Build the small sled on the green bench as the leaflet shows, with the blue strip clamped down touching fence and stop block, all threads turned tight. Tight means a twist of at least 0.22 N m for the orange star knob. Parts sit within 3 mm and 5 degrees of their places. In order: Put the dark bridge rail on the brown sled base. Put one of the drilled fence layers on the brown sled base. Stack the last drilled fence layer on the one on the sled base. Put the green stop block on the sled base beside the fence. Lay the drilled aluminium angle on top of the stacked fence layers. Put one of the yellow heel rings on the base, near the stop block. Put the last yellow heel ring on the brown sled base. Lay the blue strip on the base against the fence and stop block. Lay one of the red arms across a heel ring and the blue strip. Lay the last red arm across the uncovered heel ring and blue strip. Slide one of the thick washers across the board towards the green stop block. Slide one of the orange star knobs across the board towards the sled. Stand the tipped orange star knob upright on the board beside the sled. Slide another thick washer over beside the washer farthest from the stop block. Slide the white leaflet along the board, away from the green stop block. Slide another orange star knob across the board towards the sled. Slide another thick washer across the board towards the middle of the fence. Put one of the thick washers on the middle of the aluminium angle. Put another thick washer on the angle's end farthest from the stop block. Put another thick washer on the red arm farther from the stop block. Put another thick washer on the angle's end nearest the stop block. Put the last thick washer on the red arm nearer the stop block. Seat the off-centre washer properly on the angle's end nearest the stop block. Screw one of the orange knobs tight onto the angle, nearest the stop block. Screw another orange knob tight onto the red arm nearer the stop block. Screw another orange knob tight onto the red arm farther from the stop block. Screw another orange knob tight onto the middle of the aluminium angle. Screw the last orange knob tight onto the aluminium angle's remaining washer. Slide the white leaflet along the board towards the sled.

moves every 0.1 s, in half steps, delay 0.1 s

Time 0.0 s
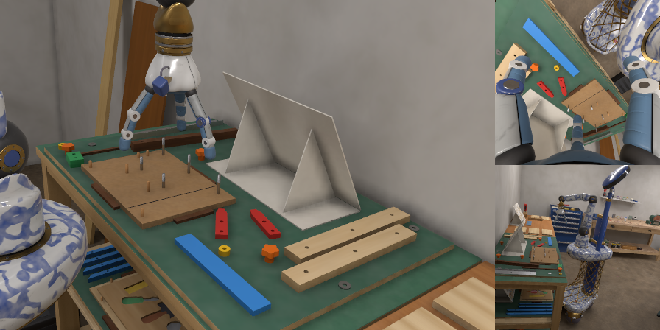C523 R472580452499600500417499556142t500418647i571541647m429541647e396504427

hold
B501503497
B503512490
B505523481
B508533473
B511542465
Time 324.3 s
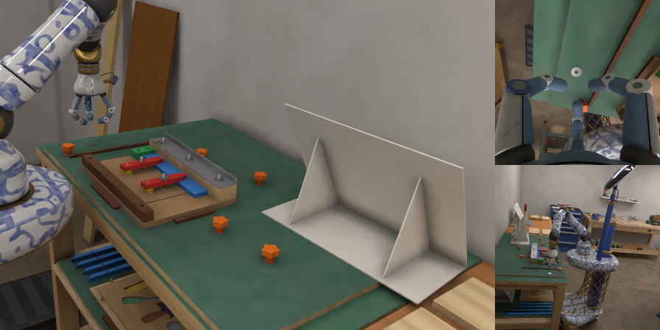C523 R393629603500600500542500409036t500474633i522513633m478513633e419534533

R500520500
R498542501
R496558501
R496562501
R498554501
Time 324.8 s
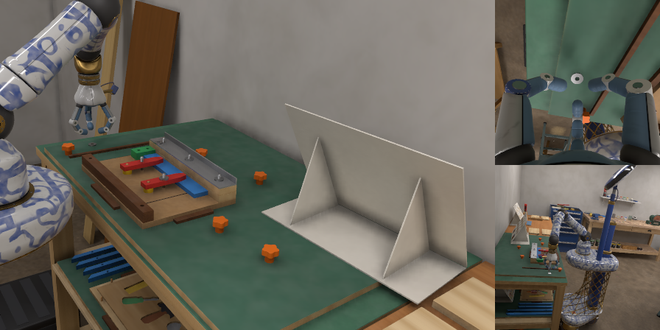C523 R392638603500600499542499409036t500474633i522513633m478513633e420537535

R500540500
R499520498
R499508498
hold
hold
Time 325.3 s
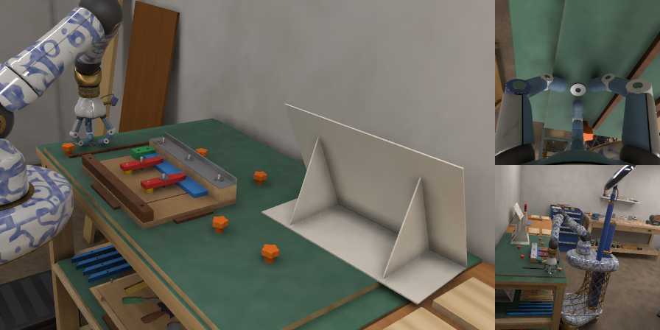C523 R392646603500600499542499409036t500474633i522513633m478513633e421542539

hold
R500500500
R500502500
R500504500
R500506500
hold
R500500500
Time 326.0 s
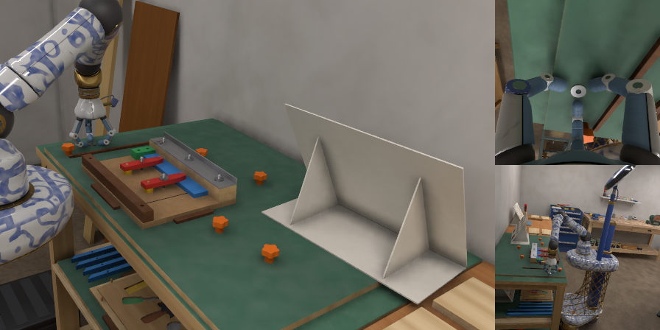C523 R392647603500600500542500409036t500474632i522513633m478513632e421542539

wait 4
Rt500499501
Rt500501500i498499500m502499500
Rt500504500i496497500m504498500
hold
Rt500504500i496497500m504498500
Rt500503500i496498500m504497500
Rt500503500i496498500m504497500
Rt500503500i496498500m504497500
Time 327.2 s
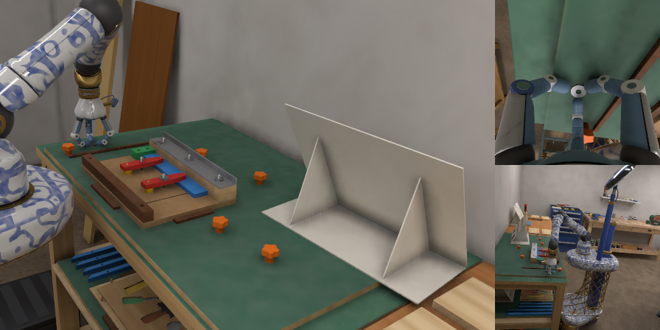C523 R392647603500600500542500409024t500480632i517510633m483510632e421542539

R500502500t500503500i496498500m504498500
Rt500504500i499500500m500501500
Rt500504500m500501500
R500502500t500504500i500501500
Rt500500499i497498499m503498499
Rt500501499i494496497m506496497
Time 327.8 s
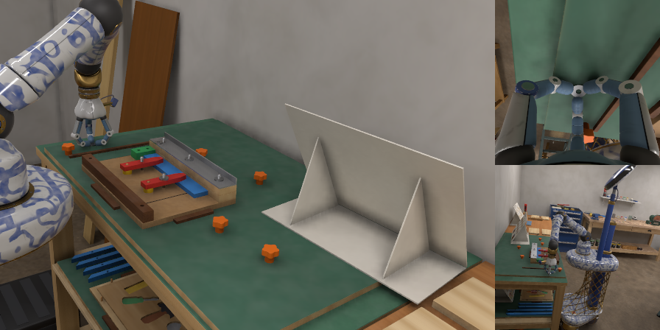C523 R392647603500600500542500409018t500485632i515509633m485509633e421542539

R502500499
R500500500t500502499m506497497
R500502500
Rt500503498i493497496
Ri492497495m507497496
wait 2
R500476500
R501446497
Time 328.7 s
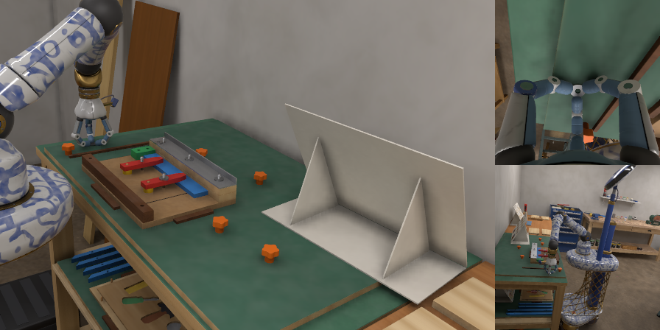C523 R392647603500600500542500409018t500484632i515508633m485508632e421542539

R510422488
R521414475
R542438451
R561470429
R572492418
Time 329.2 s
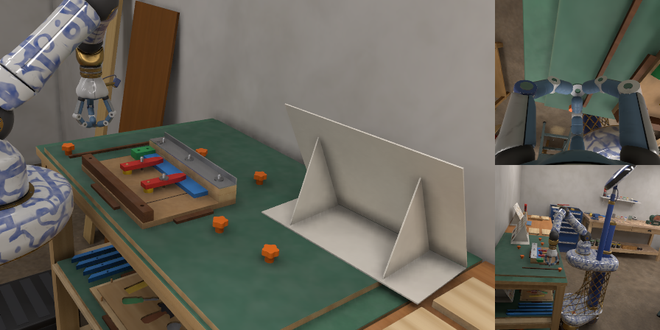C523 R397629598500600500542500409018t500483632i515508633m485508632e422531528

R574500418
R572504416
R573506416
R573506416
R572504416496500501500
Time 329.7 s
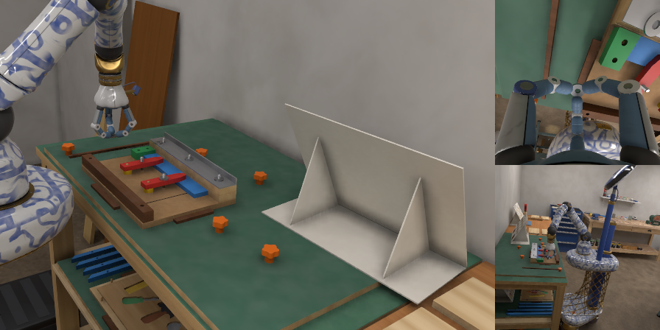C523 R417629576500600501542501409018t500483632i515508633m485508632e427524506

R570504419
R566504425
R552504438
R534502460
R518502480
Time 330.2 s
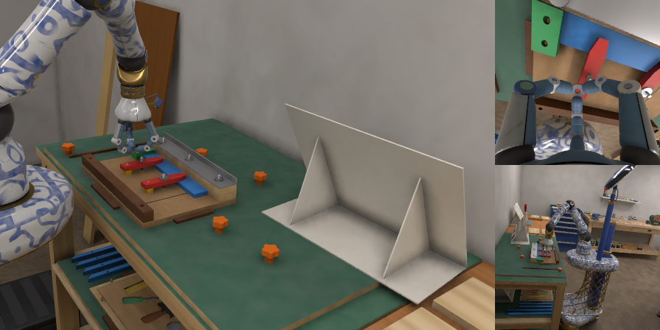C523 R435630556500600500542500409018t500483632i515508633m485508632e429522488

R506500493
hold
hold
hold
hold
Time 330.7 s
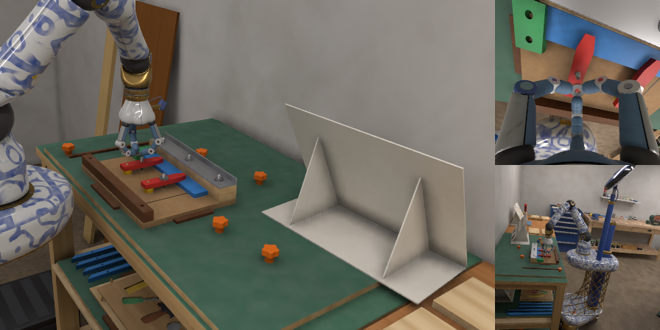C523 R437630554500600499542499409018t500483632i515508633m485508632e429522487

hold
R501500502
R504504505
R505506507
R505506507503500501500
R507504506
R507504506
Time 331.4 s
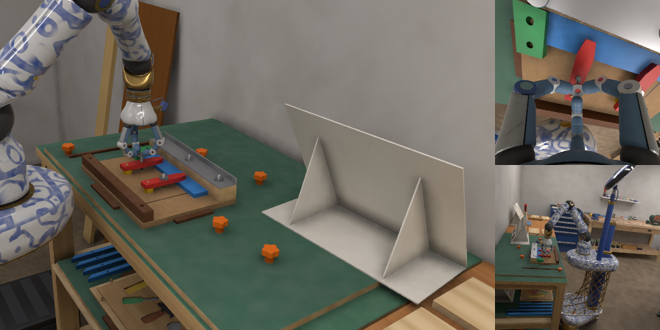C523 R438631555500600500542500409018t500483632i515508633m485508632e430523487

R507506506
R504508505
R503508503
R501508502
R500510500
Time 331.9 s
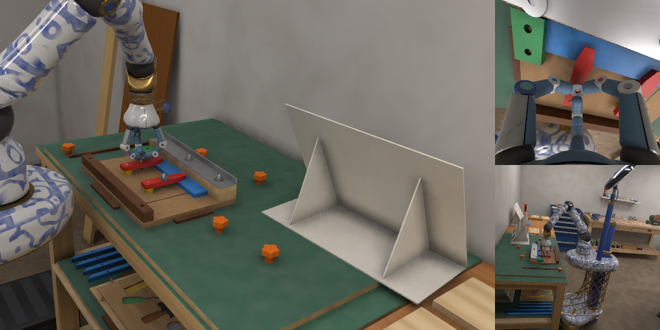C523 R439633556500600500542501409018t500483632i515508633m485508632e432524489

R499510498
R500510500
R500510500
R500510500
R500510500
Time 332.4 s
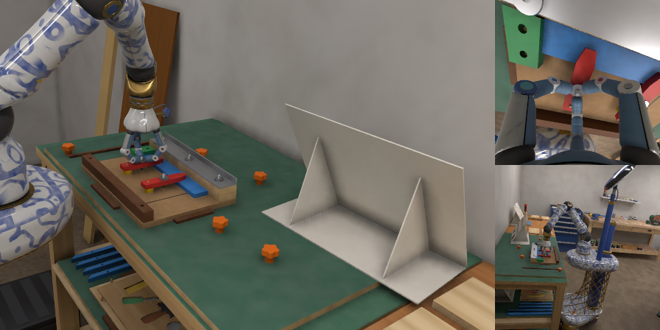C523 R439636556499600500542501409018t500483632i515508633m485508632e433526490

R500508500
R500500500
hold
hold
hold
hold
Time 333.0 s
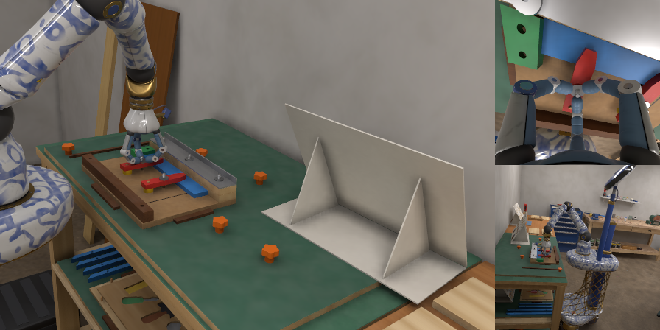C523 R439637556499600500542501409018t500483632i515508632m485508632e433526490

hold
Rt500502499i496499498m504498498
Rt500501500i499500500m501500500
Rt500499500i501500500m499500500
Rt500498500i502501500m498501500
Rt500497500i503501500m497501500
Rt500496500i504502500m496502500
Rt500495500i505503500m496503500
hold
Rt500497500i502502500m498502500
hold
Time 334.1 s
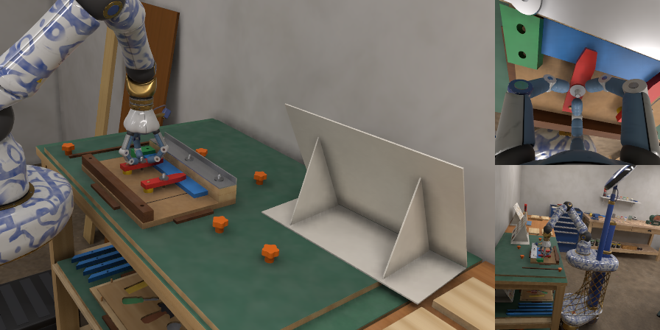C523 R439637556500600500542501409029t500477632i520511632m480511632e433526490

hold
hold
R500476500t500498500i502502500m498502500
R501452502
R502432510i502501500
R505428526501502502500
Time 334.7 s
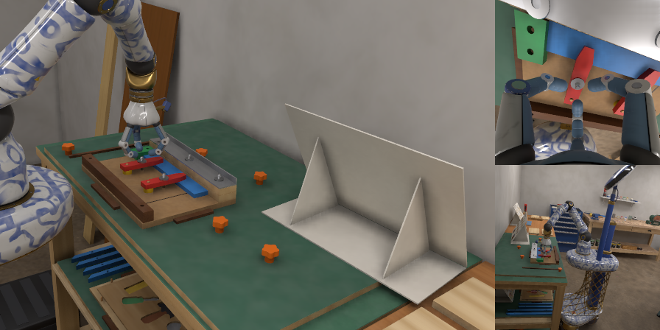C523 R439630557500600501542501409035t500475632i522513633m478513632e431524488

R513448553500514500500
R519476574498526501500
R519498587498530501500
R520506584499528498500
R516506567501520497500
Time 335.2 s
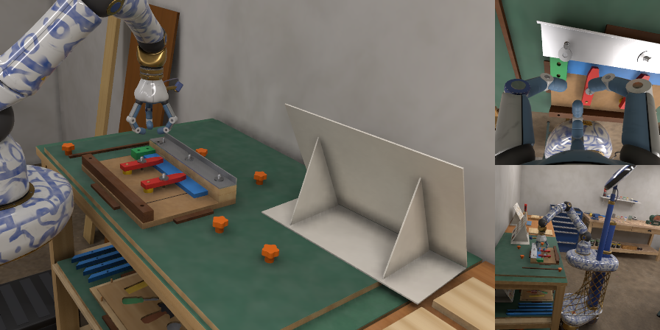C523 R443621573499600500525500403036t500474632i523513633m478513632e432525497

R510506545501512497500
R506504521501506497500
hold
hold
hold
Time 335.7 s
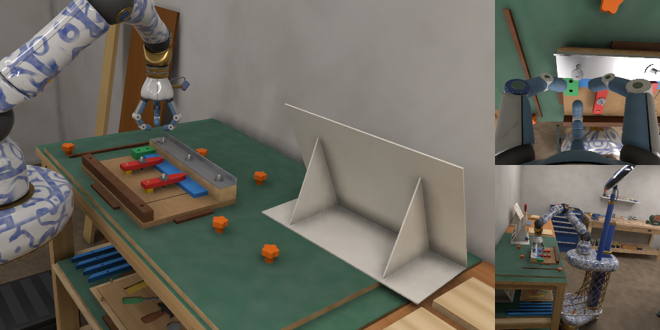C523 R445622582500600500517500401036t500474632i523513633m478513632e434530506

hold
R501520502503504501500
R502540506503504503500
R504546505503504501500
R503538503
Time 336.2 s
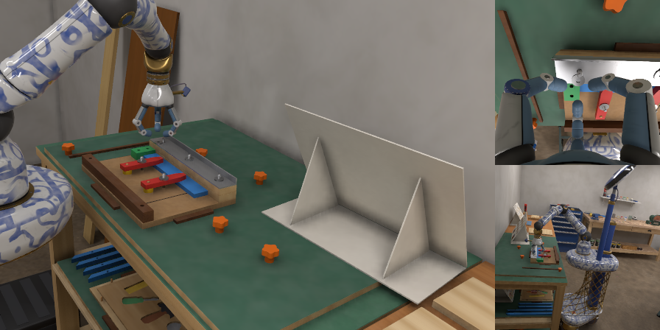C523 R445628582499600501515501401036t500474632i523513633m478513632e435532507

R500522500
hold
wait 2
R500500500
R500502500
R500504500
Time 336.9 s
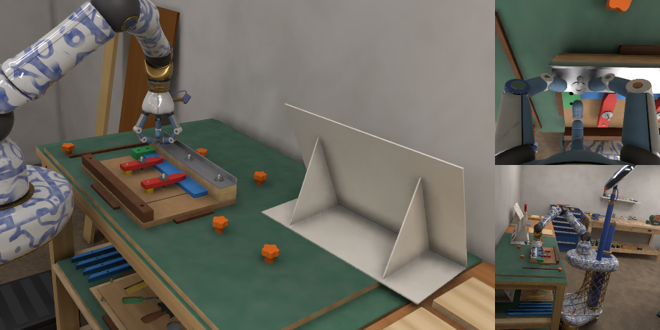C523 R445632582499600502514502401036t500474632i523513633m478513632e437534508

R500506500
R500506500
R500504500
R500504500
R500506500
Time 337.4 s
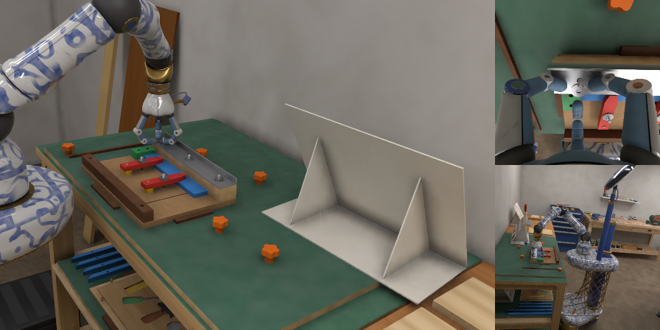C523 R445633583499600502514502401036t500474632i522513632m478513632e437534508

R500500500
Rt500499501
Ri500500501
hold
Ri500501501
hold
Rt500503500i498499501m503498500
R497500499t500505500i496498500m504497500
hold
R500502500t500504500i496498500m504498500
Rt500503500i496498500m504498500
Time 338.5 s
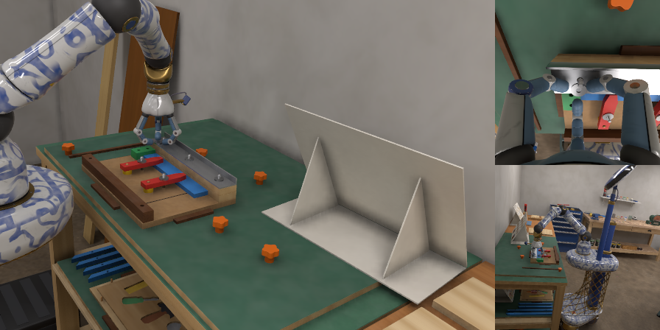C523 R445633582499600502514502401029t500478632i519511632m481511632e437534508

Rt500503500i496498500m504498500
Rt500503500i496498500m504498500
Rt500503500i496498500m504498500
Rt500503500i501500500m502499500
Rt500504501m499500500
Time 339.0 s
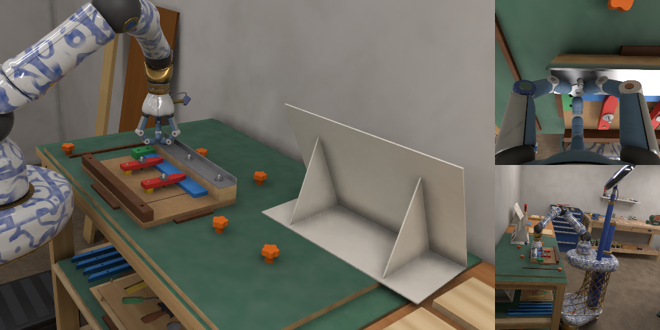C523 R445633583499600502514502401018t500483632i515509632m485508633e437534508

Rt500500499i498499499m503498498
Rt500501498i494497497m505497496
hold
Rm506498497
Rt500502499
Rt500503499i494498497m507498497
Ri493497497
Rm508498496
Rt500503498
R500498500
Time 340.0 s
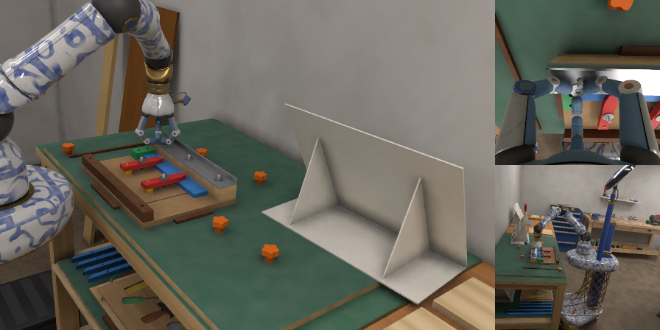C523 R445633582499600502514502401018t500483632i515508632m485508633e437534508

R500486500
R500476500
R505476502
R513482506
R518492508
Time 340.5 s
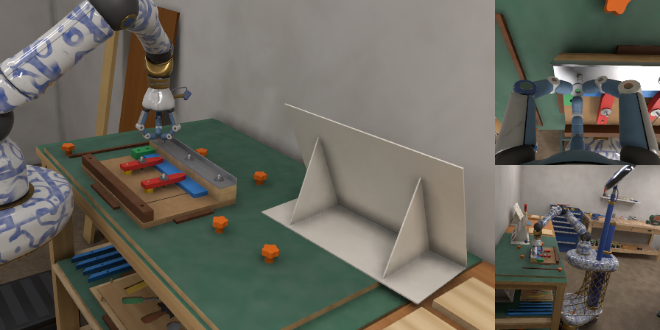C523 R446629583499600502514502401018t500483632i515508633m485508632e436533507

R518500508
hold
hold
R500500500
Ri492498495
hold
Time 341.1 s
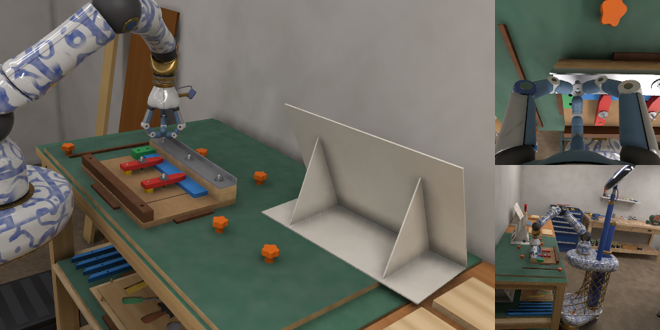C523 R449629584499600502514502401018t500483632i515508633m485508632e437535508

hold
hold
R500502500
R500506500
R500508500
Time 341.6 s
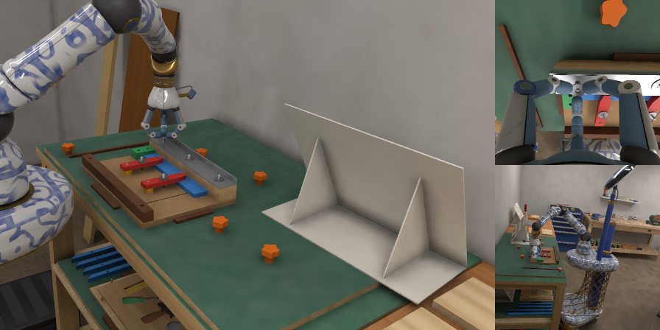C523 R449629584499600502514502401018t500483632i515508632m485508633e437535508

R500508500
R500508500
R500508500
hold
R500498500
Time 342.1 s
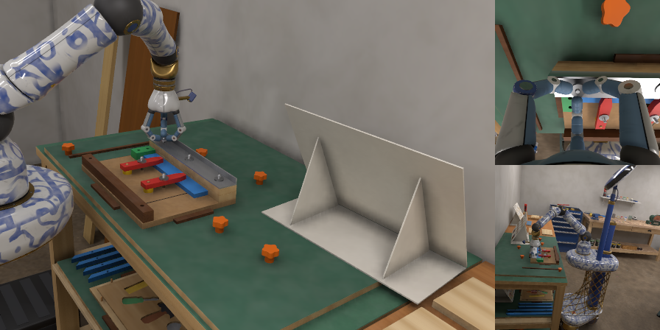C523 R449631584499600502514502401018t500483632i514508632m485508633e438535509

hold
hold
R500500500t500502499m508499496
hold
hold
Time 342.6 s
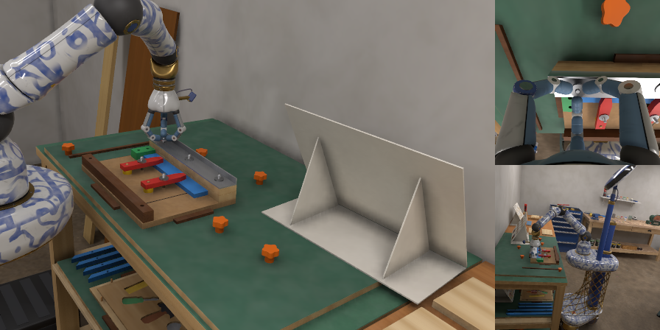C523 R449631584499600502514502401018t500483632i514508632m485508633e438535509

Rt500501499i496498497m505499497
Rt500501500i499499500m500499500
Rt500499500i501500500m498499500
Ri502501500m497500500
Rt500497499i503502500m497501500
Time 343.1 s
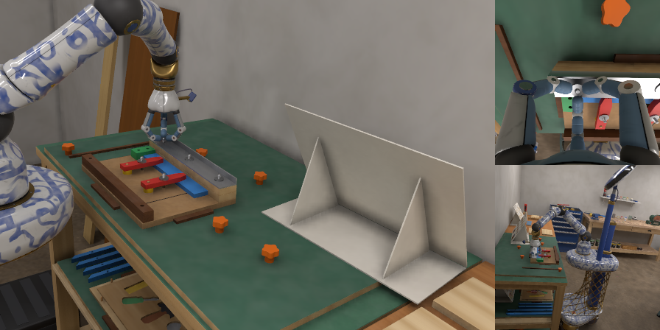C523 R449631584499600502514502401018t500483632i514508632m485508633e438535509

Rt500497500i504502500m497502500
Rt500495500i505503500m495503500
Ri505502501
Rt500497501i503502501
Rm499501500
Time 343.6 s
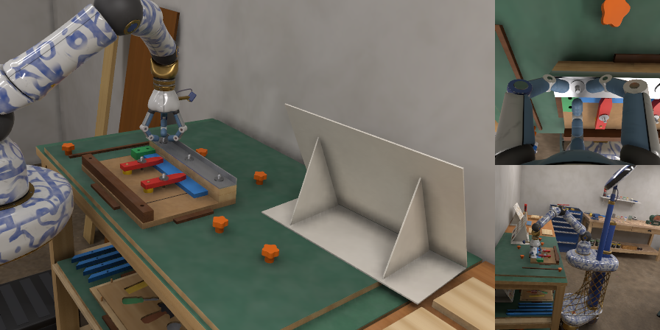C523 R449631584499600502514502401030t500477632i520511632m480511633e438535509

hold
hold
R500480500t500495500i504502500m497502500
R504460501501496502500t500490501i507503500m494504500
R524458506500480500500t500492500i506503500
R549474512498464501500t500496500
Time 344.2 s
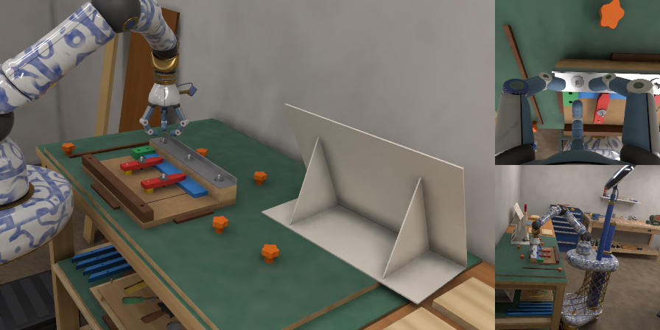C523 R450625584499600502517502401042t500470633i524514633m476514633e437534508

R569492520498448501500t500500499
R580504520497440499500
R579508518499440498500
R571508519499446498500
R554506514499458498500
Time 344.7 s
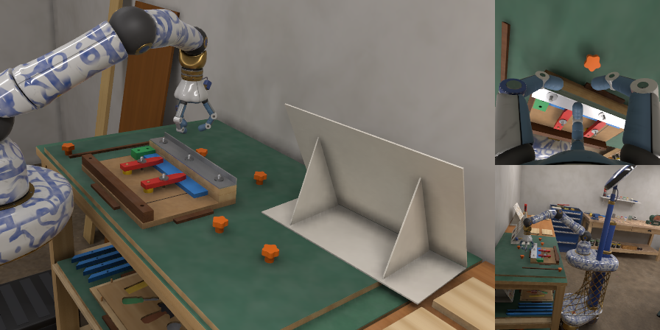C523 R469624589498600500562501421046t500469632i527515633m473516633e444545512

R535506508499472498500
R517502505501486497500
hold
hold
hold
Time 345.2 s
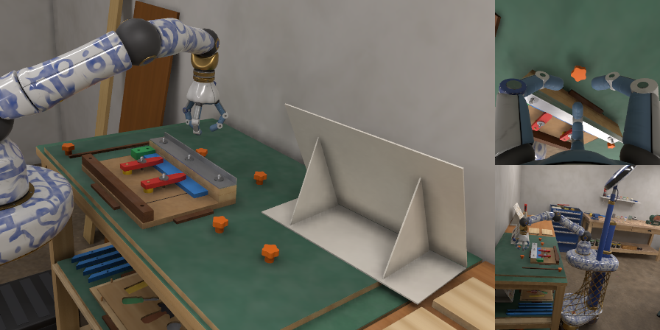C523 R475625591500600500575501433046t500469632i527515633m473516633e446551515

R502524499
R504548499
R504560499
R502556499
R502552499
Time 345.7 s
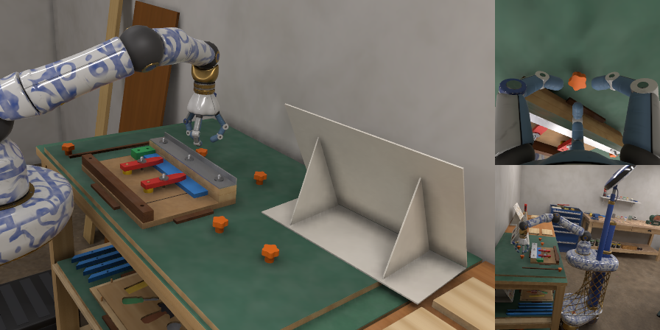C523 R476635591500600500574500433046t500469632i527515633m473516633e447555516

R500544500500500500500
R498528501
hold
hold
Rt500502501i497499500m503498500
Rt500507501i492496500m507495500
